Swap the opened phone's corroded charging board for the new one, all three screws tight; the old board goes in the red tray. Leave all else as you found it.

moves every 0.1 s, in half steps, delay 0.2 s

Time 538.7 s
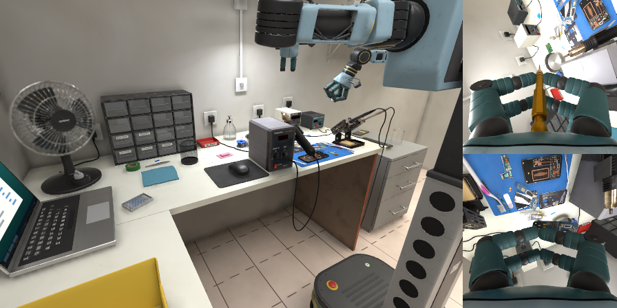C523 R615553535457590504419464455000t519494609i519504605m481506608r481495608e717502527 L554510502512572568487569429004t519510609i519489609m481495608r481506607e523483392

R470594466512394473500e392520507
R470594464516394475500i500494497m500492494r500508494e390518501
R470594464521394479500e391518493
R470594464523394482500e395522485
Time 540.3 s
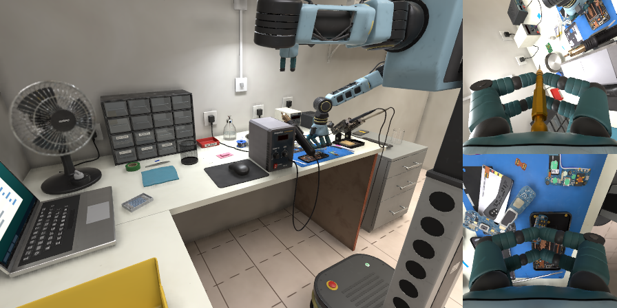C523 R602608520501600500549499413000t519493608i519505606m481506607r481494607e670518518 L554510501512572568487569429004t519510609i519489609m481495608r481506607e523483392

Ri500502501
R504498502500518500500i500502501m500501500r500499500
R504496506500550500500t500498500i500504501m500503500r500497500
R507494510500582500500t500495501i500506502m500506501r500494501
R507492512500600500500i500506502m500506501r500494501
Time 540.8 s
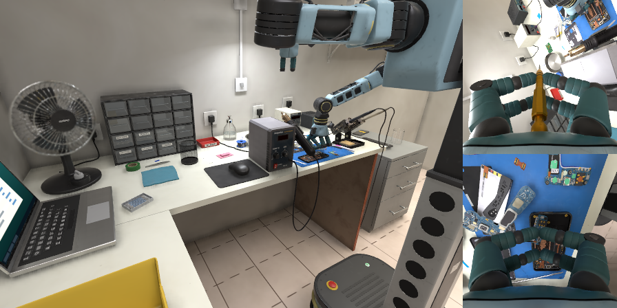C523 R602608520500600500548500412000t519492608i519507607m481507608r481493608e670518518 L554510501512572568487569429004t519510609i519489609m481495608r481506607e523483392

R509492513500608500500i500504501e508504501
R509490511500610500500t500499500
R509490511502610500500m500501500
R509490511502610500500m500499500r500501500
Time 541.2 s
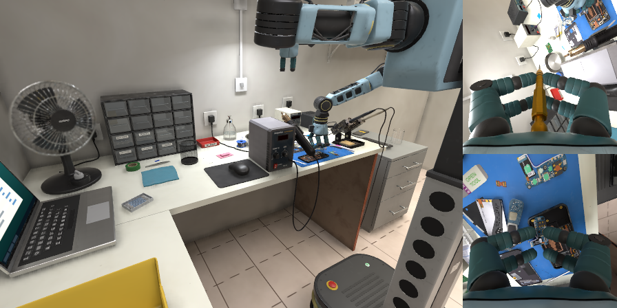C523 R603607522500600500494500400009t519487609i519512609m481513609r481487609e672520518 L554510501513572568487569429004t519510609i519489609m481495608r481506607e523483392

R509492513500610500500r500501500
R507492514500610500500t500501500i500499500
R509492513500610500500m500499500e508506497
R509492511500610500500e508506499
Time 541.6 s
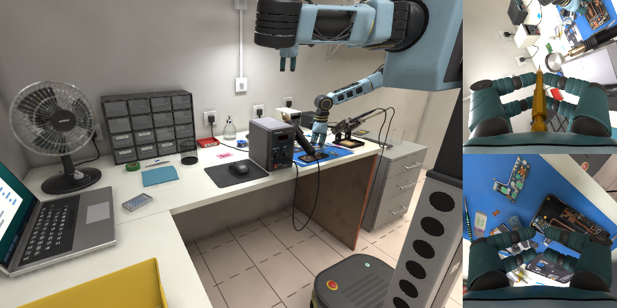C523 R603606524500600500439500421009t519487609i519513609m481513609r481487609e674521518 L554510501513572568487570429004t519510609i519489609m481495608r481506607e523483392

R507492512500592500500e506504500
R506496506500560500500
R504496502500530500500
hold
